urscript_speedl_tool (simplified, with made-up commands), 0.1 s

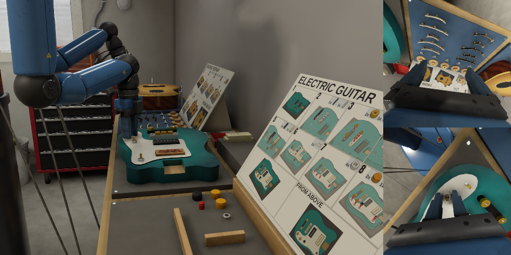R -201 318 1003, 0 100 0, 42 0 91, 27. L -248 195 1315, 35 93 12, -33 0 94, 94. Base. Camera 1260, 0 28 96, 100 -1 0

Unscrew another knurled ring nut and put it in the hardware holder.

right: speedl(in_tool([0.000, 0.002, 0.003, 0.01, -0.01, 1.65]), a=5)
right: rq_move(183)
left: speedl(in_tool([0.000, 0.000, 0.000, 0.00, 0.00, 0.00]), a=5)
left: rq_move(0)
set_base([0.000, 0.000, 0.00])
